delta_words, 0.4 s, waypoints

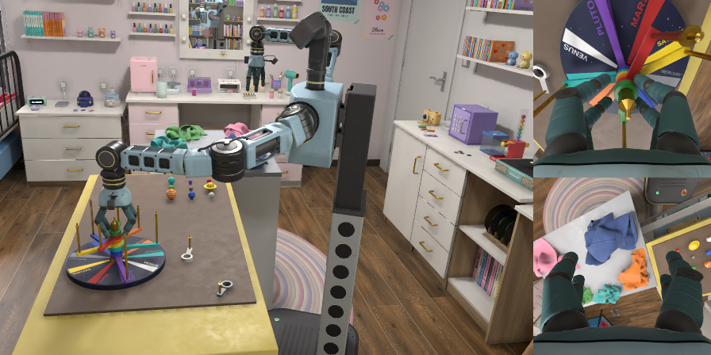R -27 394 2137, 0 100 0, -22 0 -98, 112, tips 19 -66 131, 19 66 131, -19 66 131, -19 -66 131. L -384 651 1232, 0 100 0, -99 0 -15, 29, tips 19 23 132, 19 -23 131, -19 -23 131, -19 22 131. Base. Camera 766, 2 36 93, 100 -5 0

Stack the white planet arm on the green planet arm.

R right 0 L up 6 near 1 close 1t500499500i500500500m500500500r500500500
